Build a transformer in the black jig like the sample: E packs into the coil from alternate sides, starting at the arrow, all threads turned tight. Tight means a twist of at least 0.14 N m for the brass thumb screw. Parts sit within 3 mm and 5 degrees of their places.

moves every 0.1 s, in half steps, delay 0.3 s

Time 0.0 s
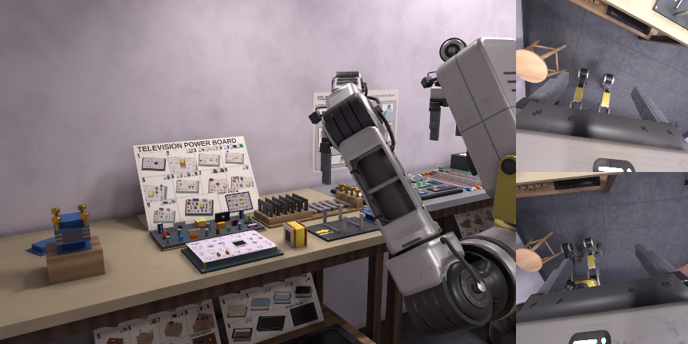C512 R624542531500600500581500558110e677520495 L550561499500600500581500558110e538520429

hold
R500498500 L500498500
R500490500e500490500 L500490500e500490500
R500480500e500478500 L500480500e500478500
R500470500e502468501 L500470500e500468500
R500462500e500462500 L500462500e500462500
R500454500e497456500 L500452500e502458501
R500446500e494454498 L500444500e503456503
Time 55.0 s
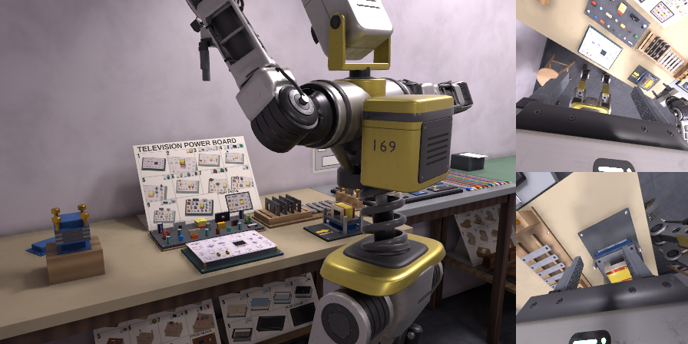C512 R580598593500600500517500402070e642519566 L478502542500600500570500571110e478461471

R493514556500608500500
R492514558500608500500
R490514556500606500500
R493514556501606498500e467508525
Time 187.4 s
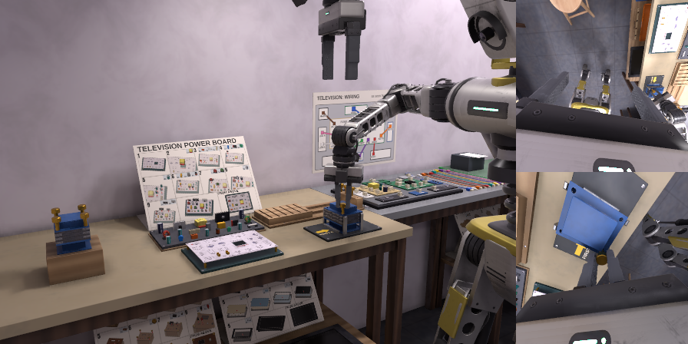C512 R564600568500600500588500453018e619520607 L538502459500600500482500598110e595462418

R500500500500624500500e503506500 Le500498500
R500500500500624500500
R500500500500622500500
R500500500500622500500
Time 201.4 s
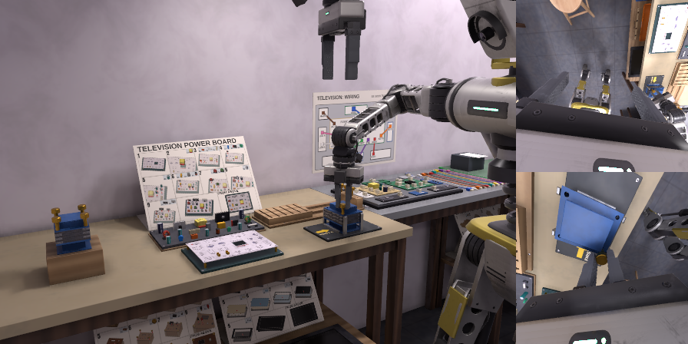C512 R564600568500600500582500443018e619521607 L538502459500600500482500598110e596462418

R500500500502624501500
R500500500502624501500
R500498500502622501500
R500498500500622500500
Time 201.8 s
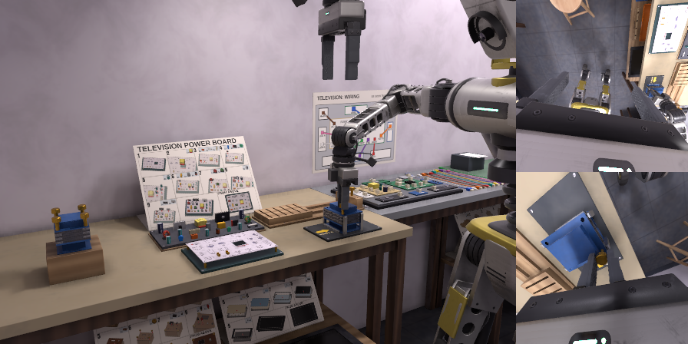C512 R564600568500600500506500400018e619521607 L538502458500600500482500598110e596462418

R500498500500624500500e503506500 Le500498500
R500498500502624501500
R500498500502624501500
R500498500500624500500
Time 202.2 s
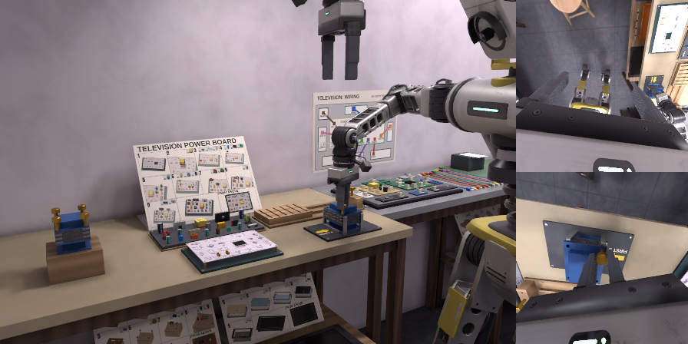C512 R564600568500600500426500433018e619521607 L538502459500600500482500598110e596462418

R500498500500624500500e504506498
R500498500500624500500
R500498500499596502500
R500498500500548500500
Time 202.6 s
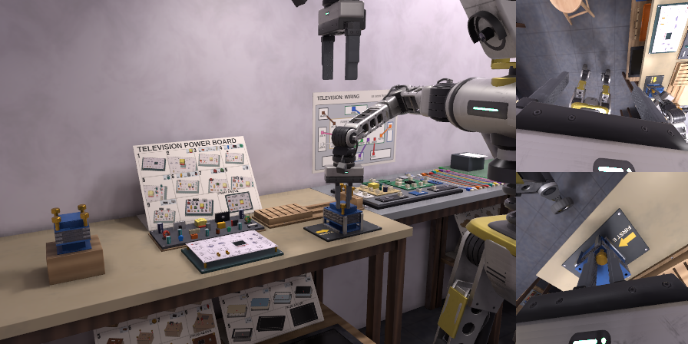C512 R564600568500600500401500516018e619521607 L538502459500600500482500598110e596462418

R500498500500514500500
hold
hold
hold
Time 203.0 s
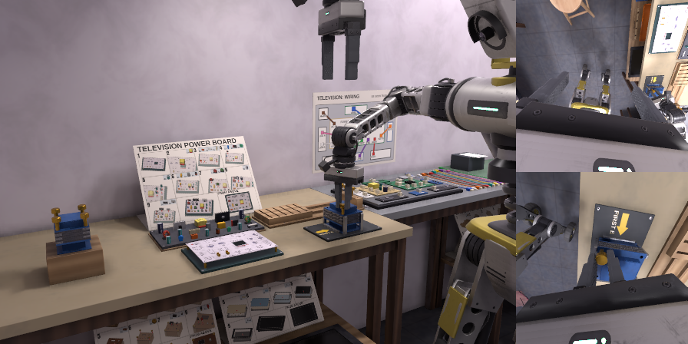C512 R564600568500600500425500566018e620522607 L538502459500600500482500598110e596461418

hold
R500496500
hold
hold
R500496500500500500510
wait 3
R500500500500474500500
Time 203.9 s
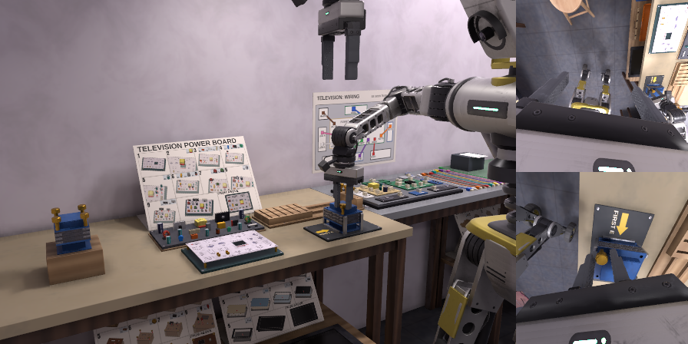C512 R564600568500600500425500566028e620522607 L538502459500600500482500598110e596461418

R500500500500426500500
R501500498500390500500
R501502498500378500500e501502498
R500500500500376500500 Le495504493
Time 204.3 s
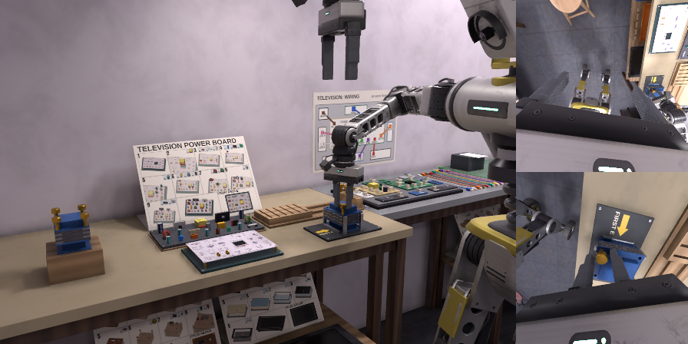C512 R564600568500600500416500555028e620522607 L538502459500600500482500598110e596461418

R499500502500376500500
R500500500500376500500
R500500500500376500500
R500500500500376500500
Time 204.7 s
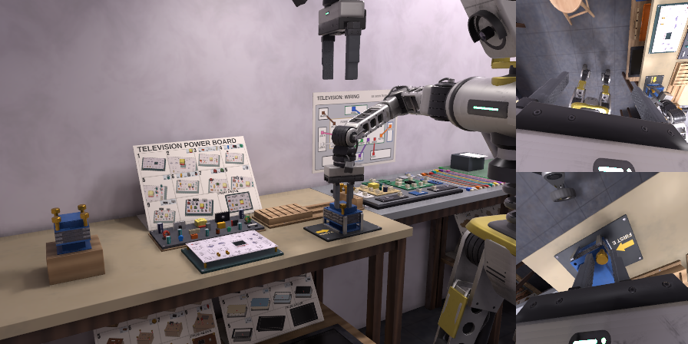C512 R564600568500600500408500460028e620522607 L538502459500600500482500598110e595462418

R500500500500376500500e501502498
R500500500500378500500
R500500500500378500500
R500500500500376500500
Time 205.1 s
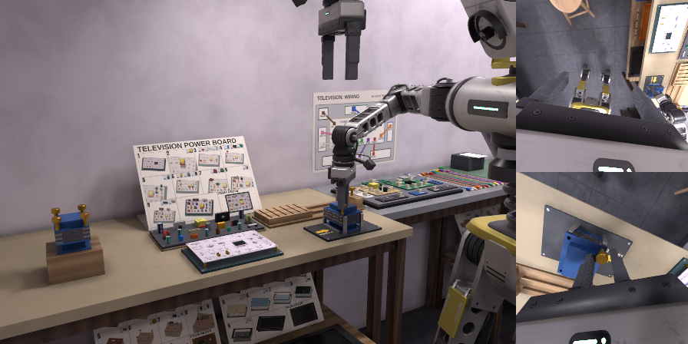C512 R564600568500600500464500407028e619521607 L538502459500600500482500598110e595462417

R500500500500376500500
R500500500500376500500e504502498
R500500500500376500500
R500500500500376500500
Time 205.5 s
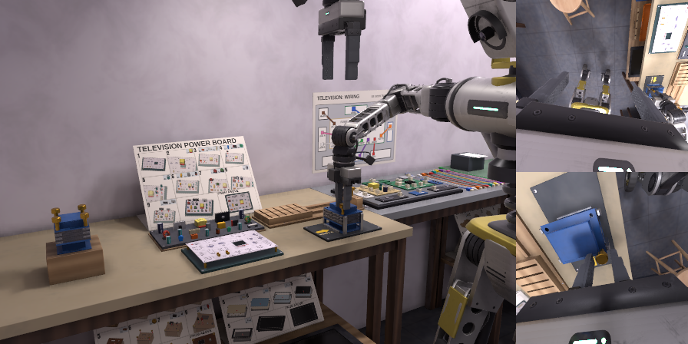C512 R564600568500600500551500414028e619520607 L538502459500600500482500598110e595462418

R500500500500376500500
R500500500500376500500
R500500500500378500500e501502498
R500500500500378500500
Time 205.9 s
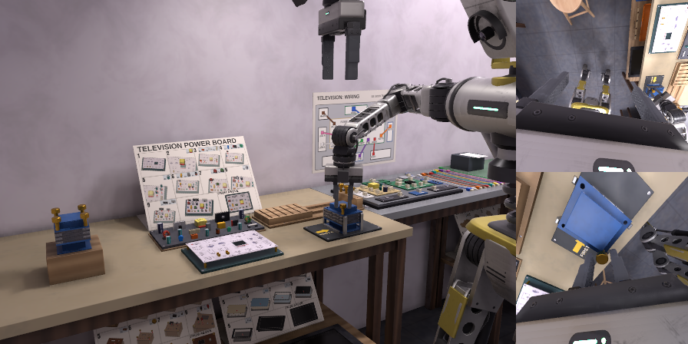C512 R564600568500600500599500486028e619520607 L538502459500600500482500598110e595462418

R500500500501376498500
R500500500501376498500
R500502500500376500500
R500500500500376500500e503504500 Le500498500
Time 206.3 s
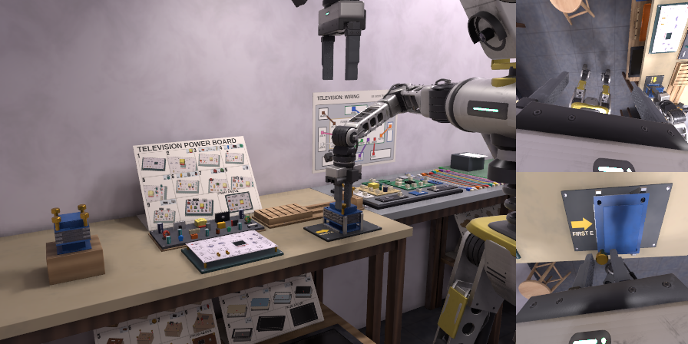C512 R564600568500600500573500569028e619520607 L538502459500600500482500598110e595462418

R500500500500376500500
R500500500500404500500
R502502501500452500500
R500500500
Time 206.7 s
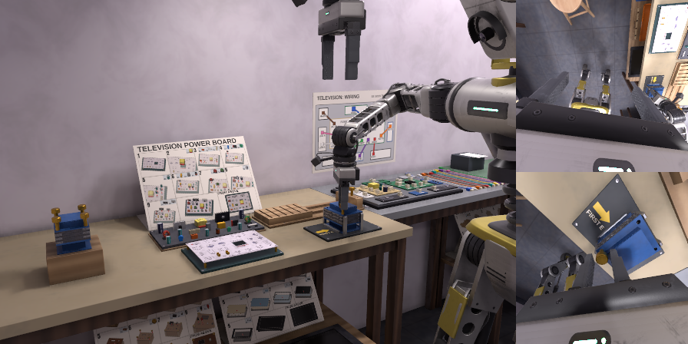C512 R564600568500600500491500600028e619520607 L538502459500600500482500598110e595462418

hold
hold
hold
hold
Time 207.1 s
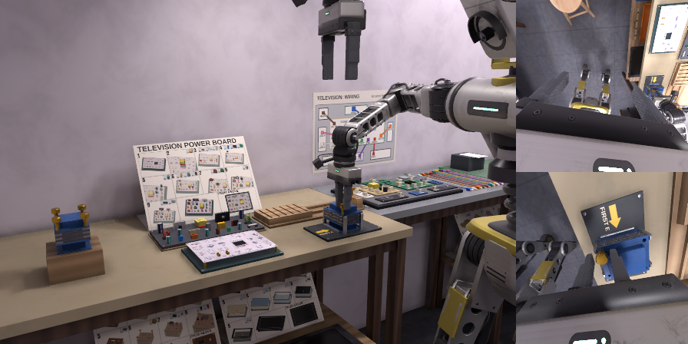C512 R564600568500600500459500591028e619519607 L538502459500600500482500598110e595462418

hold
R500502500
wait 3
R500500500501500498481
hold
R500500500500500500500
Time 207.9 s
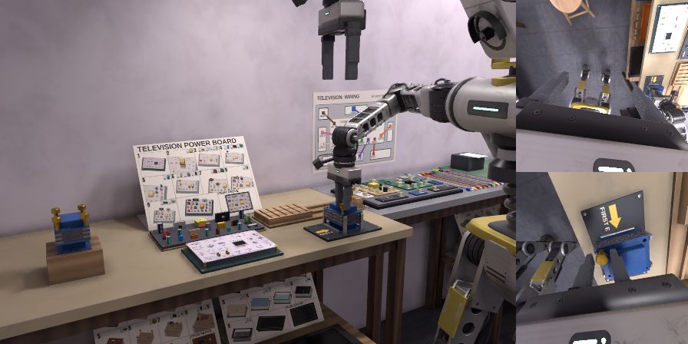C512 R564600568500600500460500592028e619519607 L538502459500600500482500598110e595462418

hold
R500500500500524500500
R500500500500566500500
R500500500500598500500
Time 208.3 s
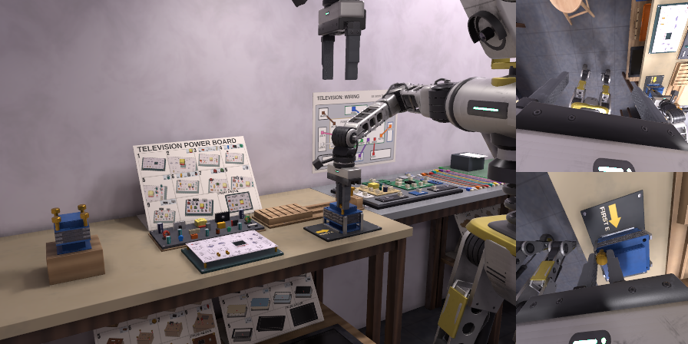C512 R564600568500600500460500592018e618520607 L538502459500600500482500598110e595462418

R500500500500610500500
R500500500499610502500e504506501 Le500498500
R500500500499610502500
R500500500500612500500
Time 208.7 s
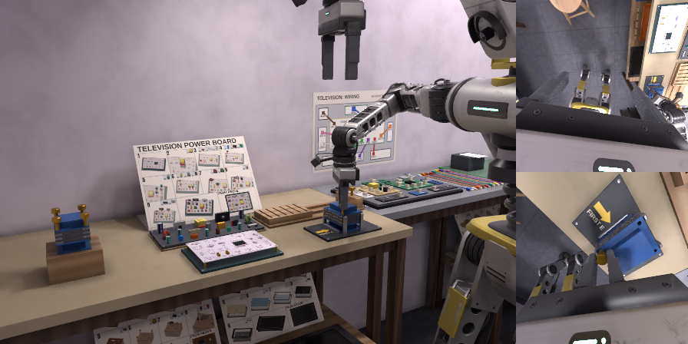C512 R564600568500600500520500598018e618519607 L538502459500600500482500598110e595462418

R500500500500612500500
R500500500500612500500
R500500500500612500500e504504498
R500500500500596500500
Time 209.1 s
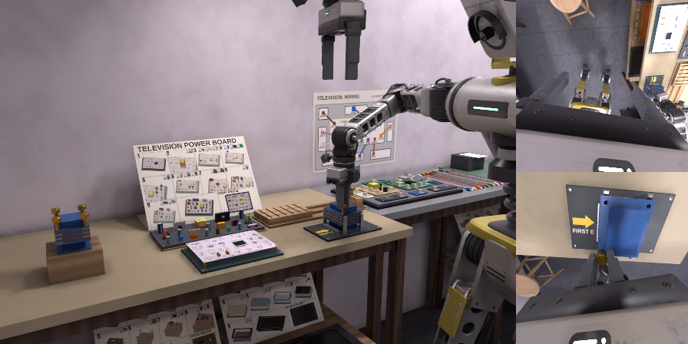C512 R564600568500600500579500562018e619520607 L538502459500600500482500598110e595462418

R500500500500566500500
R500500500502546501500
R500500500502538501500
R500500500500494500500
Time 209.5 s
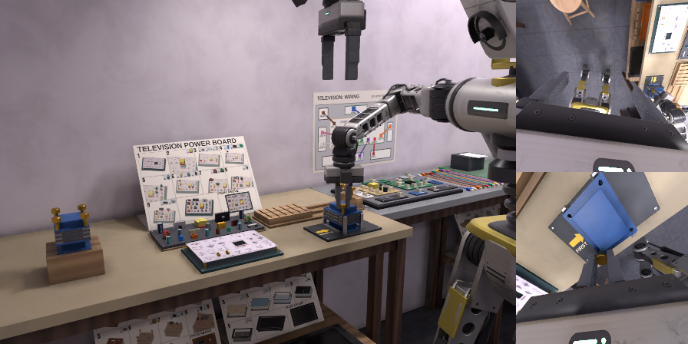C512 R564600568500600500600500491018e619520607 L538502459500600500482500598110e595462418

hold
hold
hold
hold
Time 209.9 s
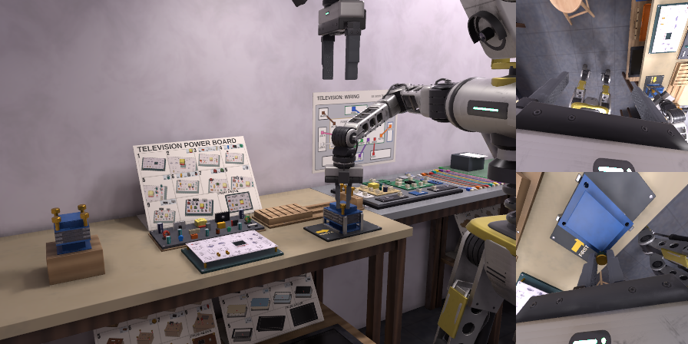C512 R564600568500600500599500485018e619520607 L538502459500600500482500598110e595462418

R500500500500540500500
R500500500500584500500
R500500500500604500500
R500500500500604500500
R500500500500606500500e504504498
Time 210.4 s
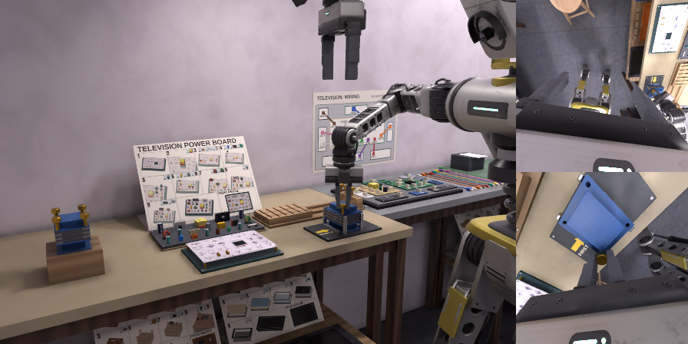C512 R564600568500600500597500476018e619520607 L538502459500600500482500598110e595462418

R500500500500608500500
R500500500500606500500
R500500500500604500500
R500500500500606500500
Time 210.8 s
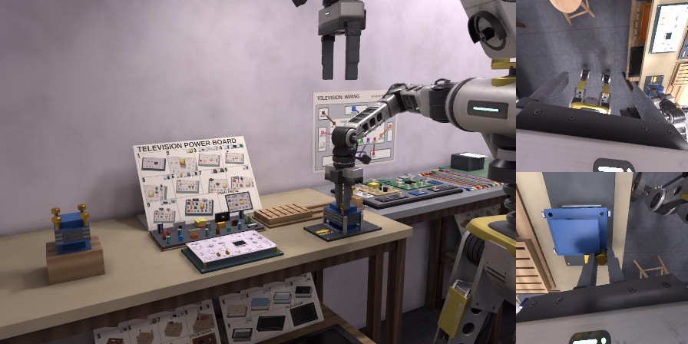C512 R564600568500600500555500417019e619520607 L538502458500600500482500598110e595462418

R500500500500608500500e503506500 Le500498500
R500500500500606500500
R500500500502598501500
R500500500501564498500
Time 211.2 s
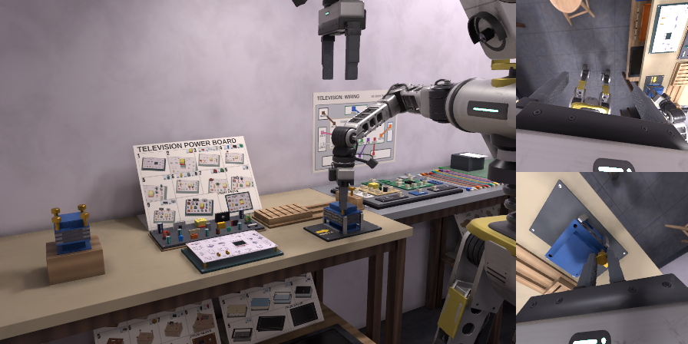C512 R564600568500600500483500402019e619520607 L538502459500600500482500598110e595462418

hold
R499500502500506500500
hold
hold
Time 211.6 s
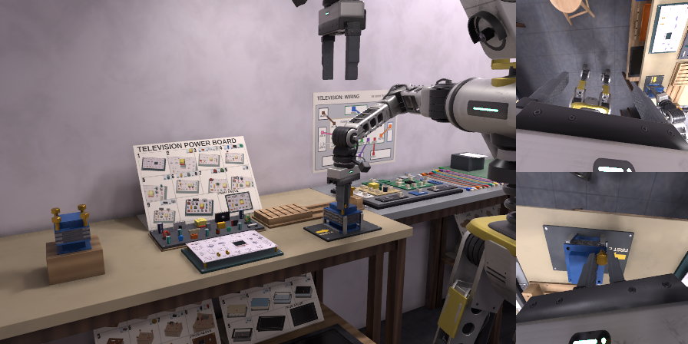C512 R564600568500600500427500431019e619521607 L538502459500600500482500598110e595462418

R500500500500500500518
hold
hold
R500500500
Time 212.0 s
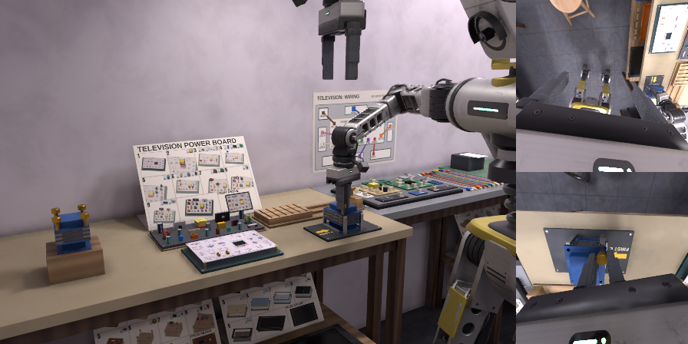C512 R564600568500600500426500433018e619521607 L538502458500600500482500598110e595462418

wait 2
R502474501
R502450507500492500500
R511448534500460500500e552506499
R523462564500426500500e571508495
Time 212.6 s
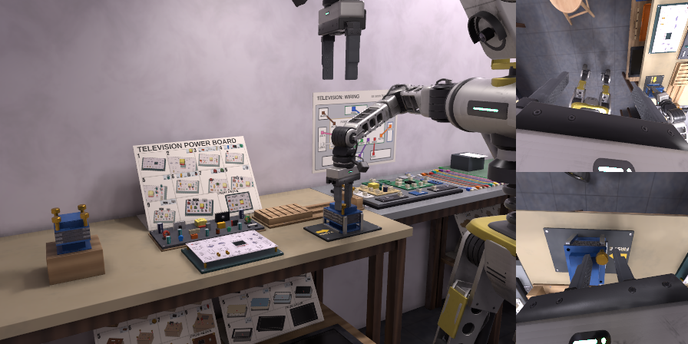C512 R564600568501600500426501433036e620521607 L538502459500600500482500598110e595462418

R528480579500408500500e576506492
R529492582500402500500
R529500582500400500500
R529500582500400500500
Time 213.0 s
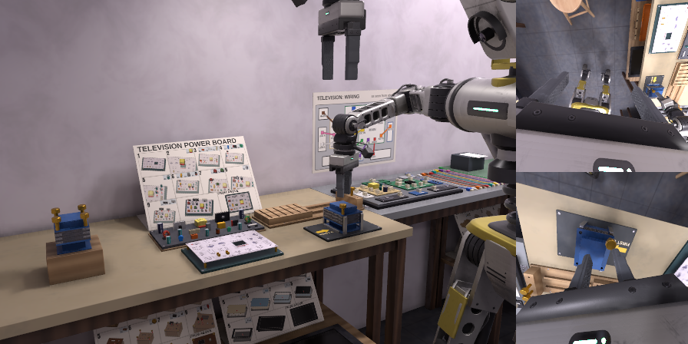C512 R566591575500600500446500416036e629521607 L538502458500600500482500598110e595462418

R529500585500400500500e543496488
R531500586500398500500e537500489
R531502586502396501500e529498490
R531500586502396501500e522496492
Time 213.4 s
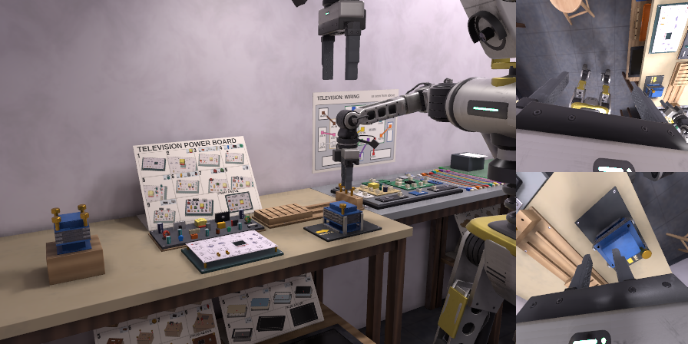C512 R572590593500600500515500401036e641520605 L538502459500600500482500598110e595462418

R529500588500396500500e515498494
R529500588501396498500e507498498
R528502587501396498500e504498498
R529504585500396500500e497502500
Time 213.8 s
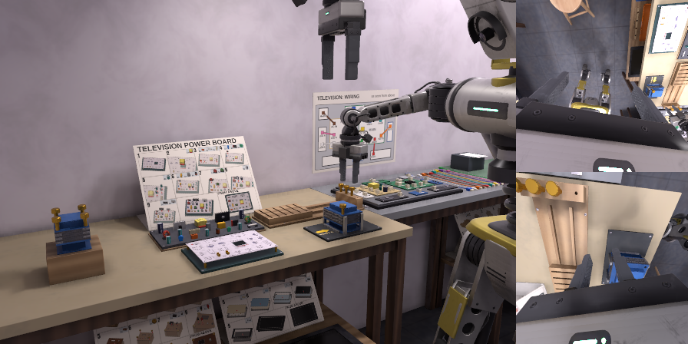C512 R578590611500600500578500437036e648520603 L538502459500600500482500598110e595462418

R527510578500406500500e493506502
R523520567502420501500e489506504
R515532543502446501500e485508506
R506540518501476498500e490508502
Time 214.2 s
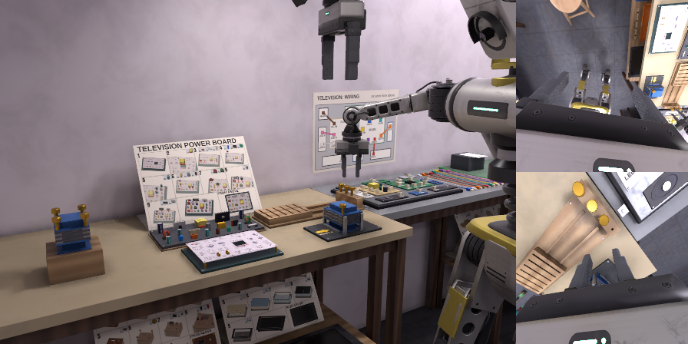C512 R584590630500600499600500507036e649520603 L538502459500600500482500598110e595462418

R502532504501494498500
R500514500
hold
hold
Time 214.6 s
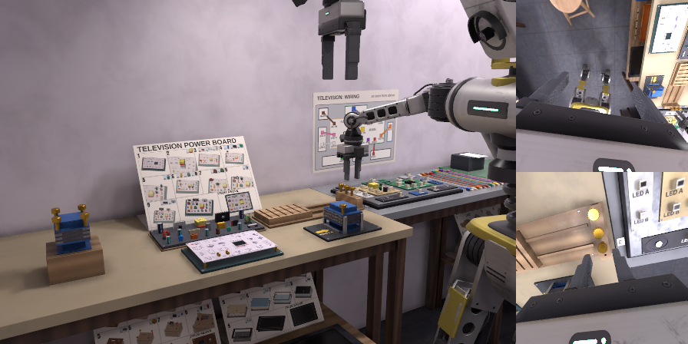C512 R587596640500600500589500545036e646521604 L538502459500600500482500598110e595462418

R500514500
R500530500
R500536500
R501532498
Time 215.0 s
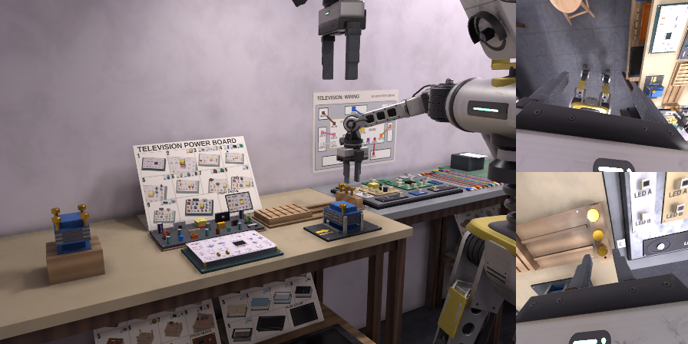C512 R587598640500600500589500545036e646522604 L538502459500600500482500598110e595462418

R501520498
hold
hold
R500498500500500500474
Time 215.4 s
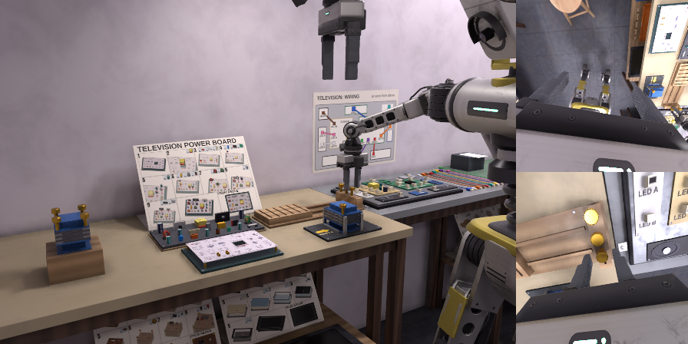C512 R587605640500600500589500545036e644523605 L538502459500600500482500598110e595462418

hold
R500500500
hold
hold
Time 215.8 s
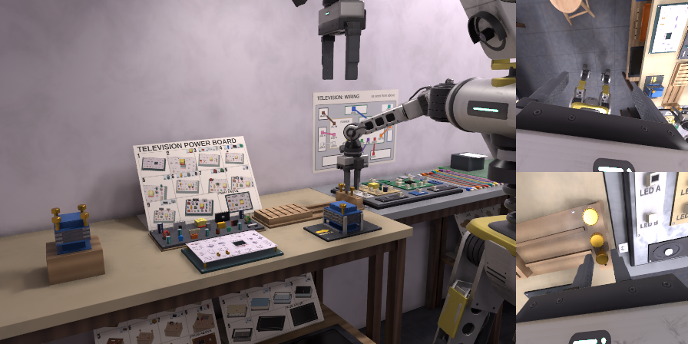C512 R587606639500600500589500545019e644523605 L538502459500600500482500598110e595462418

hold
R500474500
R500442500e522492492
R501408498e528486491
R495394493500496500500e523478493
R476416463500474500500e513484497
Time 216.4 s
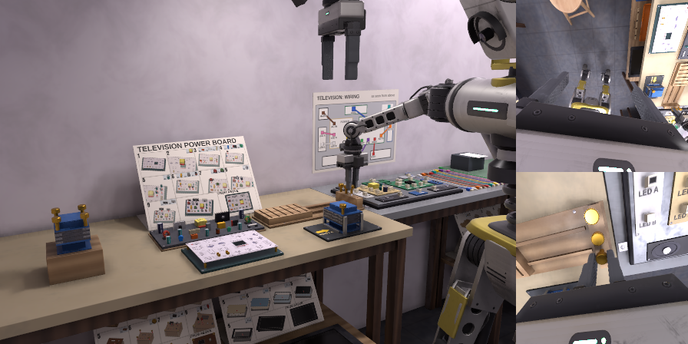C512 R587602640500600500589500545018e644522605 L538502459500600500482500598110e595462418

R452450428500452500500
R437480406500436500500
R432496396498430499500
R432502394498430499500e457504515
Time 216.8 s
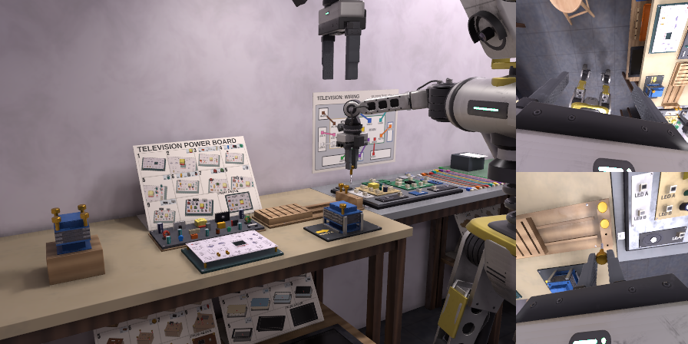C512 R584583634500600501583500556018e649519603 L538502459500600500482500598110e595462418

R432502394500430500500e450508514
R430502395499428502500
R432502396497430500500
R437506403498436499500
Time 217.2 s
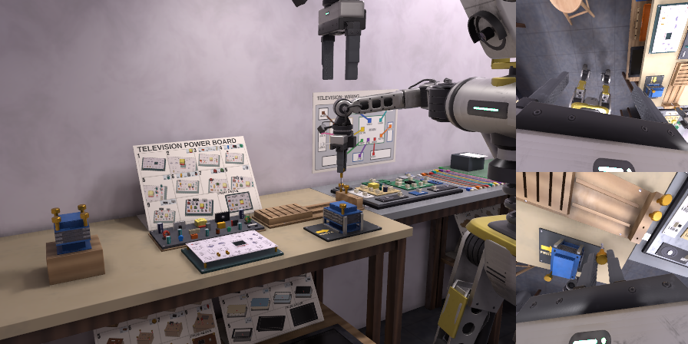C512 R570582612500600501546499589018e643518605 L538502459500600500482500598110e595462418

R448512415500444500500
R471528446499464502500
R493538477499486502500
R503528497
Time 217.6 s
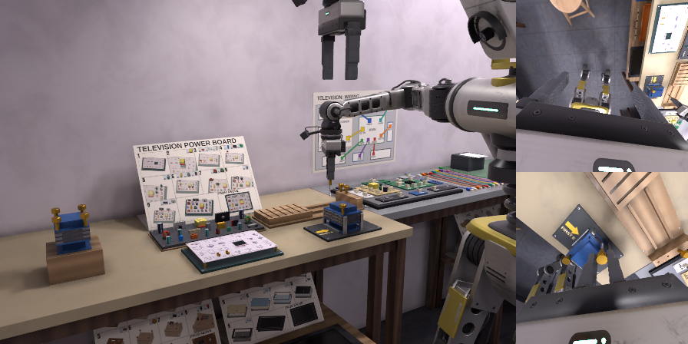C512 R556584589500600500493500600018e625518607 L538502459500600500482500598110e595462418

R502510501500500500500
hold
hold
R500500500
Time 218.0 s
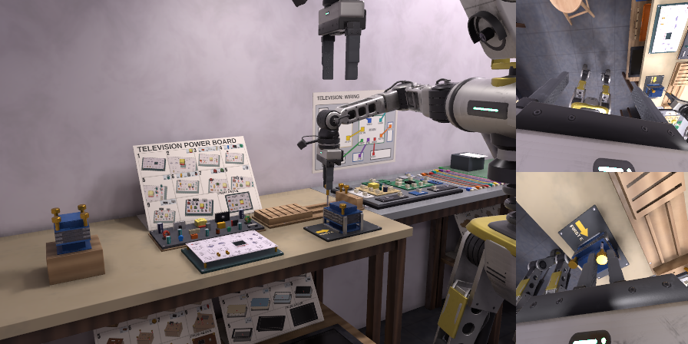C512 R555589585500600500486500599018e622518607 L538502459500600500482500598110e595462418

R500504500
R500510500
R500512500
R500512500
R500512500
R500512500
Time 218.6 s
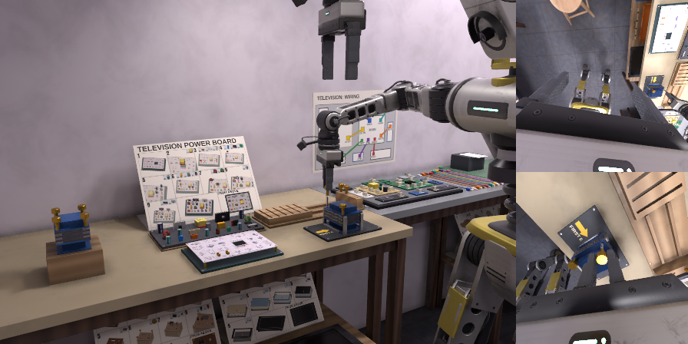C512 R555590586500600500486500599018e622518607 L538502459500600500482500598110e595462418

R500510500
R500510500
R500510500
R500512500
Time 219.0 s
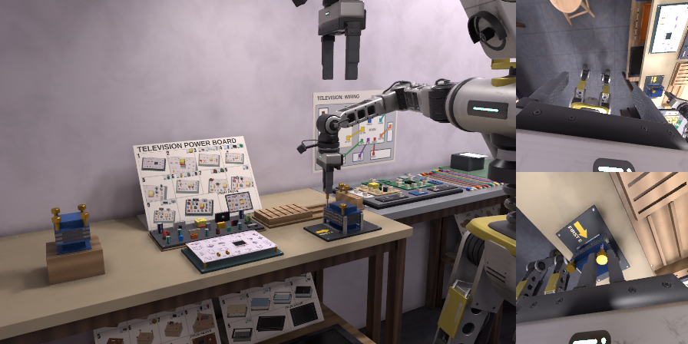C512 R555593586500600500486500599018e621518607 L538502459500600500482500598110e595462418

R500512500
R500512500
R500512500
R500512500
